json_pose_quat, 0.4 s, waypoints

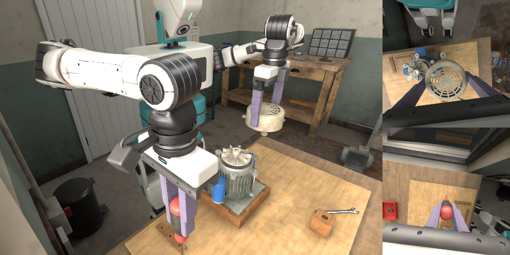R 580 -302 260, 0 0 -100, -98 -17 0, 28. L 430 119 288, -1 1 -100, -17 98 1, 119. Base. Camera 806 -425 597, -72 49 -49, 57 82 -2
{"right": {"position": [0.580, -0.302, 0.260], "rotation": [0.000, -0.766, 0.643, 0.000], "gripper": 0.028}, "left": {"position": [0.430, 0.119, 0.288], "rotation": [0.003, 0.088, -0.996, -0.003], "gripper": 0.119}, "base": [0.000, 0.000, 0.000]}

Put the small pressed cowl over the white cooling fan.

{"right": {"rotation": [0.001, -0.766, 0.643, 0.000], "gripper": 0.000}, "left": {"position": [0.436, 0.001, 0.274], "rotation": [0.001, 0.087, -0.996, 0.000], "gripper": 0.114}}
